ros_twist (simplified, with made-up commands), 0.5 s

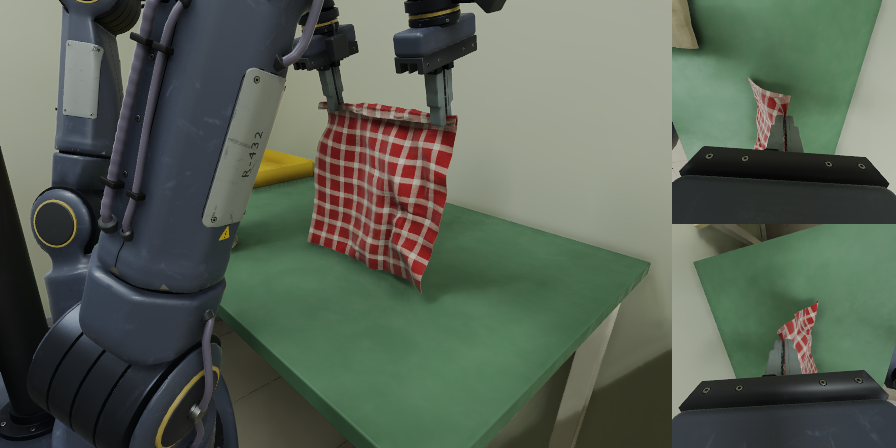R 498 -109 280, 29 2 -96, -95 -8 -29, 2. L 479 125 278, 29 3 -96, 95 8 29, 2. Base. Camera 39 -515 340, 54 76 -36, 82 -57 3

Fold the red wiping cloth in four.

right_twist: {linear: {x: 0.145, y: 0.014, z: -0.127}, angular: {x: -0.01, y: 0.18, z: 0.00}}
right_gripper: {position: 0.000}
left_twist: {linear: {x: 0.143, y: 0.011, z: -0.126}, angular: {x: -0.01, y: 0.16, z: 0.01}}
left_gripper: {position: 0.000}
cmd_vel: {linear: {x: 0.000, y: 0.000}, angular: {z: 0.000}}
